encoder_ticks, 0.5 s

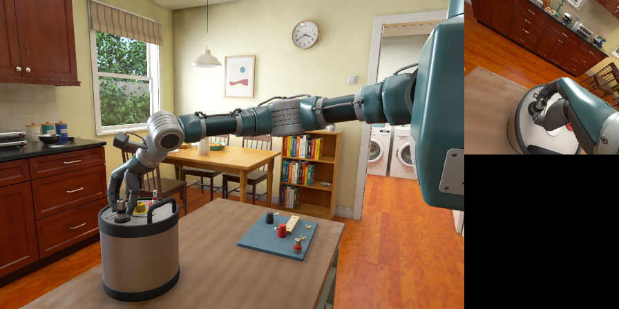R joints 78 16 -87 72 48 -63 72, 692 44 1042, 1 15 -99, 100 -9 -1, 28, tips 14 25 124, 24 68 125, 6 69 125, -10 40 59, -22 41 53. Torso joints 828. Base. Camera 147 522 1310, 46 -87 -19, -88 -47 2
2938,2231,1055,2863,2593,1327,2871,28,14,25,124,24,68,125,6,69,125,-10,40,59,-22,41,53,828,0,0,2048

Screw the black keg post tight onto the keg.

2927,2250,1109,2723,3016,1489,2064,28,14,25,125,24,69,125,6,69,125,-10,40,64,-21,38,58,827,0,0,2048
